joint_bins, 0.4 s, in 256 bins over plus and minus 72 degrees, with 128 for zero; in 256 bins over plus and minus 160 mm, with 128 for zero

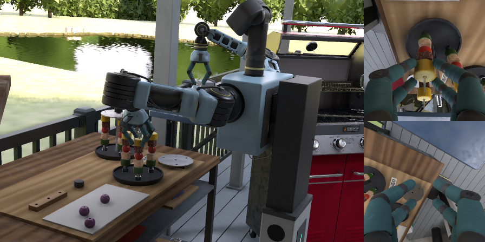R joints 123 68 -98 94 -75 112 -1, 442 -373 338, -1 0 -100, -88 -48 0, 27, tips 19 -22 131, 19 22 131, -19 22 131, -19 -22 131. L joints 107 52 -106 118 -74 64 66, 421 99 177, 3 -34 -94, 100 8 0, 25, tips 19 21 131, 19 -20 131, -19 -20 131, -19 20 131. Torso joints 744. Base. Camera -467 1403 639, 47 -85 -24, -87 -50 6

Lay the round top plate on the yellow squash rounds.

121 122 127 134 129 118 135 62 128 128 128 128 128 128 128 128 128 128 128 128 139 124 132 133 133 138 149 63 127 129 128 128 126 128 128 128 128 128 129 128 128 128 128 128
